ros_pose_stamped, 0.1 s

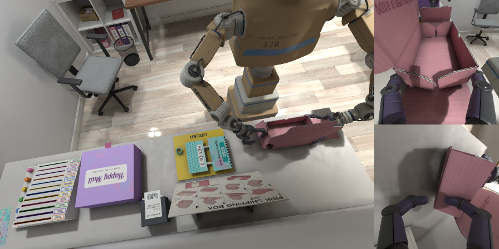R 481 -181 853, 20 68 -71, -16 73 66, 31, tips 0 -24 130, 0 24 131. L 461 91 831, 0 -88 -47, -100 0 0, 126, tips 0 74 146, 0 -75 146. Base. Camera 789 -488 1767, -45 -5 -89, 13 98 -12
right_pose: {position: {x: 0.4806, y: -0.1811, z: 0.8528}, orientation: {x: -0.041, y: 0.922, z: 0.364, w: 0.123}}
right_gripper: {position: 0.0309}
right_thumb: {thumb_x: 0.0000, thumb_y: -0.0239, thumb_z: 0.1302}
right_index: {index_x: 0.0000, index_y: 0.0236, index_z: 0.1308}
left_pose: {position: {x: 0.4613, y: 0.0910, z: 0.8306}, orientation: {x: 0.604, y: -0.608, z: 0.365, w: 0.364}}
left_gripper: {position: 0.1261}
left_thumb: {thumb_x: 0.0000, thumb_y: 0.0740, thumb_z: 0.1458}
left_index: {index_x: 0.0000, index_y: -0.0749, index_z: 0.1456}
base: {forward: 0.0000, left: 0.0000, turn_left: 0.000}

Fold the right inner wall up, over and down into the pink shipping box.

right_pose: {position: {x: 0.4801, y: -0.1601, z: 0.8523}, orientation: {x: -0.042, y: 0.923, z: 0.362, w: 0.124}}
right_gripper: {position: 0.0311}
right_thumb: {thumb_x: 0.0000, thumb_y: -0.0244, thumb_z: 0.1304}
right_index: {index_x: 0.0000, index_y: 0.0240, index_z: 0.1309}
left_pose: {position: {x: 0.4605, y: 0.0907, z: 0.8282}, orientation: {x: 0.605, y: -0.607, z: 0.364, w: 0.364}}
left_gripper: {position: 0.1176}
left_thumb: {thumb_x: 0.0000, thumb_y: 0.0626, thumb_z: 0.1498}
left_index: {index_x: 0.0000, index_y: -0.0563, index_z: 0.1512}
base: {forward: 0.0000, left: 0.0001, turn_left: 0.000}
